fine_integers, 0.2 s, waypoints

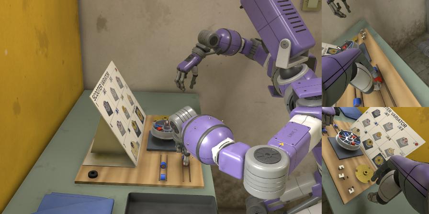R 471 -271 149, 0 0 -100, 82 57 0, 29, tips 15 25 124, 23 69 126, 6 69 125, -10 40 66. L 452 131 34, 0 1 -100, -4 100 1, 2, tips 15 -35 124, 16 -60 125, 6 -44 73, -10 -41 65. Base. Camera 441 1114 657, 9 -91 -40, -99 -11 2
47102,-27100,14880,-14477,-27862,36,2850,1473,2502,12429,2346,6850,12556,609,6854,12513,-987,4010,6559,45205,13103,3358,702,-31404,-112,201,1498,-3468,12405,1575,-5961,12495,628,-4377,7305,-1029,-4052,6465,0,0,0

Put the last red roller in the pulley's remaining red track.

47126,-27106,14859,-14477,-27862,35,2846,1490,2509,12430,2342,6846,12558,607,6871,12519,-992,4067,6519,45205,13102,4258,701,-31403,-112,0,1585,-4501,12132,1745,-5037,12168,628,-4377,7005,-1029,-4052,6165,-1,-3,0
